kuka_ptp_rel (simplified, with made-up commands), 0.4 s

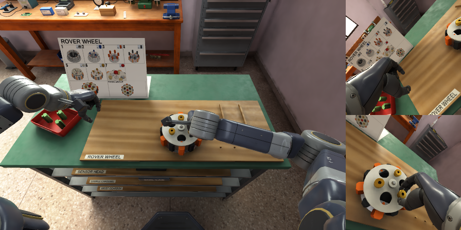R joints 34 60 -94 111 24 -91 80, 451 -73 94, -1 1 -100, 100 -10 -1, 19, tips 14 30 124, 23 63 125, 6 64 124, -10 43 55, -22 42 51. L joints 79 83 -90 109 72 -57 18, 474 295 174, 0 0 -100, -96 26 0, 23, tips 15 -20 125, 15 -73 126, 7 -44 74, -10 -40 66, -21 -39 60. Torso joints 605. Base. Head 0 52. Camera 108 0 639, 61 0 -79, 0 -100 0

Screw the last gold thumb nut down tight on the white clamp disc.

R: PTP_REL {A1 -7.52, A2 -2.31, A3 4.67, A4 -4.01, A5 -2.09, A6 -12.30, A7 13.02}
R: GRIP(19.4)
R: SET_thumb({thumb_x -1.3, thumb_y -16.2, thumb_z 4.2})
R: SET_index({index_x 1.2, index_y 7.7, index_z 1.7})
R: SET_middle({middle_x 0.0, middle_y 7.7, middle_z 2.3})
L: PTP_REL {A1 0.00, A2 0.17, A3 0.17, A4 0.22, A5 0.05, A6 -0.16, A7 0.21}
L: GRIP(23.2)
SET_torso({t1 -1.0})
